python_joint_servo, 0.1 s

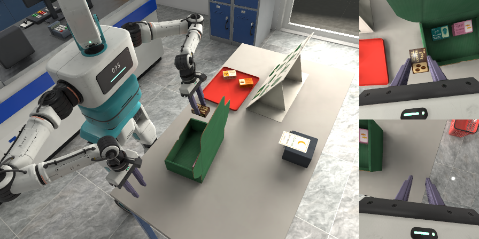R joints 95 75 -102 131 77 -78 58, 376 -298 922, 18 0 -98, 0 -100 0, 40. L joints 80 50 -85 127 69 -88 74, 413 175 924, 24 -1 -97, -5 -100 0, 50. Torso joints 382. Base. Camera 814 -559 1818, -39 53 -75, 88 47 -12
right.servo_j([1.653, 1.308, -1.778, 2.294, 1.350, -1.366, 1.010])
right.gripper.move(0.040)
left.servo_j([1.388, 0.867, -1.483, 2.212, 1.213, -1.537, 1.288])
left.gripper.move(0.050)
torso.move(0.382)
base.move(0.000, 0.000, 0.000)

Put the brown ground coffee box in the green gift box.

right.servo_j([1.653, 1.309, -1.777, 2.295, 1.351, -1.366, 1.009])
left.servo_j([1.376, 0.639, -1.485, 2.093, 1.177, -1.584, 1.430])
left.gripper.move(0.037)
